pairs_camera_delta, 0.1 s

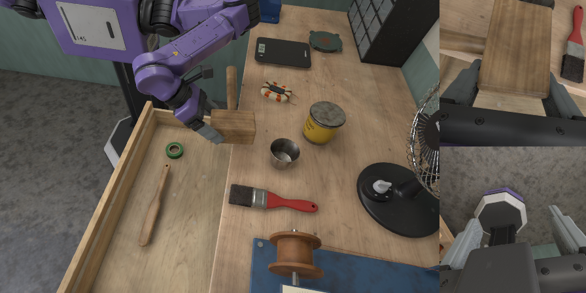R -680 -171 638, -5 59 81, -99 -15 5, 94. L -4 -53 659, 67 49 56, -3 77 -64, 79. Camera 1476, 5 -59 -81

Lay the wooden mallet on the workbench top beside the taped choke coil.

R: position x=+0 y=+0 z=+0 rotation rx=-0.1 ry=+0.0 rz=+0.0 | L: position x=+48 y=-23 z=+33 rotation rx=+0.5 ry=-0.7 rz=-1.3 grip=-10
